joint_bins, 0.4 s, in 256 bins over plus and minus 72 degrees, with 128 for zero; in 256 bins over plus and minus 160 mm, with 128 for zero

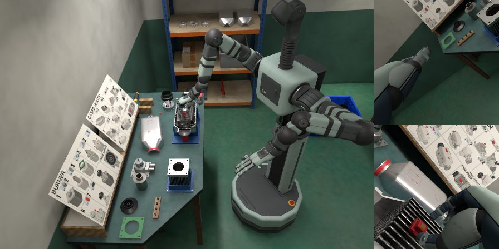R joints 135 8 -7 126 15 32 22, 471 -330 989, 8 -4 -100, 86 -50 9, 14, tips 13 20 105, 13 57 106, 6 37 62, -9 34 56. L joints 152 74 50 118 68 -6 -60, 454 329 1154, -1 0 -100, -97 26 1, 25, tips 46 -87 63, 22 -121 81, 4 -129 85, -15 -122 82. Torso joints 822. Base. Camera 959 849 2060, -29 -67 -68, -89 45 -7

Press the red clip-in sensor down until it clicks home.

128 126 130 133 131 132 133 38 128 129 128 128 128 128 128 128 128 128 128 128 128 128 128 128 128 128 128 80 128 128 128 128 128 128 128 128 128 128 128 128 128 128 128 128
